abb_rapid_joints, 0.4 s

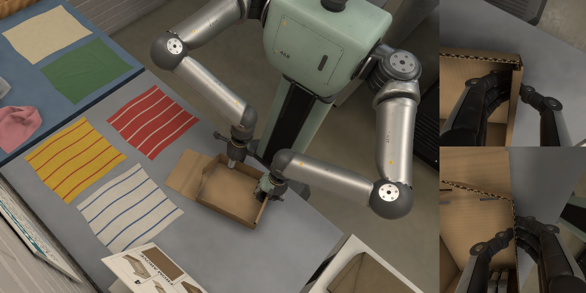R joints 93 9 -123 118 -60 -13 2, 346 -36 46, 2 0 -100, -98 -22 -2, 0, tips 0 -5 143, 23 10 145, 0 10 145, -23 10 145. L joints 82 32 -117 120 -65 -21 98, 363 132 22, 2 -1 -100, -23 97 -2, 3, tips 0 12 142, 23 -9 144, 0 -9 145, -23 -10 145. Torso joints 787. Base. Camera 917 223 1202, -44 -25 -86, -61 78 8
T_ROB_R: MoveAbsJ [92.7,9.3,-123.0,118.3,-59.6,-13.5,2.2], vmax, fine, tool0;
T_ROB_R: g_MoveTo 0.0;
T_ROB_R: Set_thumb [0.0,-4.8,143.1];
T_ROB_R: Set_index [23.0,9.8,145.3];
T_ROB_R: Set_middle [0.0,9.8,145.2];
T_ROB_R: Set_ring [-23.0,9.7,145.4];
T_ROB_L: MoveAbsJ [82.3,31.7,-116.6,120.0,-65.1,-21.5,98.4], vmax, fine, tool0;
T_ROB_L: g_MoveTo 3.3;
T_ROB_L: Set_thumb [0.0,11.8,141.7];
T_ROB_L: Set_index [23.0,-8.9,143.9];
T_ROB_L: Set_middle [0.0,-9.2,144.7];
T_ROB_L: Set_ring [-23.0,-9.6,144.6];
Set_torso [786.9];
Set_base [0.0,0.0,0.0];

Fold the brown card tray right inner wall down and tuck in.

T_ROB_R: MoveAbsJ [92.5,9.3,-123.2,118.0,-59.4,-13.6,1.9], vmax, fine, tool0;
T_ROB_R: Set_thumb [0.0,-5.8,143.1];
T_ROB_R: Set_index [23.0,11.0,145.5];
T_ROB_R: Set_middle [0.0,11.0,145.4];
T_ROB_R: Set_ring [-23.0,10.9,145.5];
T_ROB_L: MoveAbsJ [81.8,31.3,-116.8,119.2,-64.6,-21.7,98.0], vmax, fine, tool0;
T_ROB_L: g_MoveTo 0.0;
T_ROB_L: Set_thumb [0.0,-9.4,130.5];
T_ROB_L: Set_index [23.0,0.3,140.0];
T_ROB_L: Set_middle [0.0,0.1,140.8];
T_ROB_L: Set_ring [-23.0,-0.4,140.5];
Set_torso [785.7];
